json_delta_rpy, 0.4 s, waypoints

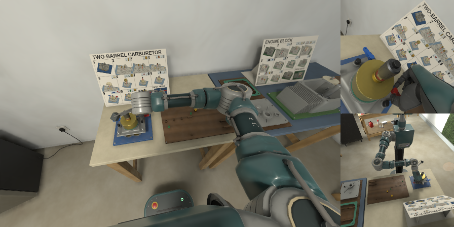R 510 70 66, 5 -7 -100, 94 34 2, 9, tips 15 30 124, 15 64 126, 7 43 71, -10 41 64, -22 40 58. Base. Head -10 52. Camera 128 -15 546, 60 -11 -79, -17 -98 0

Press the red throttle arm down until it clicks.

{"arm": {"position": {"x": 0.3, "y": 0.2, "z": 11.8}, "thumb": {"thumb_x": 0.1, "thumb_y": -0.6, "thumb_z": 0.1}, "index": {"index_x": -0.1, "index_y": -0.2, "index_z": -0.1}, "middle": {"middle_x": 0.0, "middle_y": 0.1, "middle_z": 2.9}, "ring": {"ring_x": 0.0, "ring_y": 0.0, "ring_z": 1.6}, "little": {"little_x": 0.2, "little_y": -0.1, "little_z": 0.8}}, "base": {"forward": 0.1, "left": -0.1, "turn_left": 0.0}}
